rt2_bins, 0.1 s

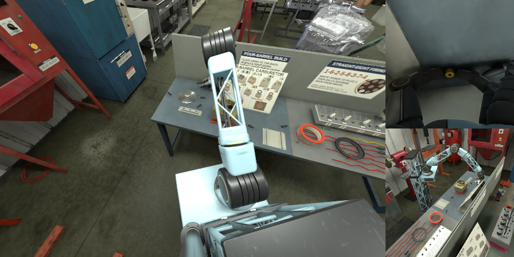R 893 -212 826, 25 -13 -96, 62 78 5, 28, tips 0 -27 158, 30 125 157, 0 24 160, -30 125 157. Base. Camera 9 188 1615, 54 -12 -83, -22 -98 0

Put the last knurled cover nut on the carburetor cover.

0 128 128 128 128 128 128 225 128 130 128 128 128 128 128 127 128 128 128 128 128 128 128
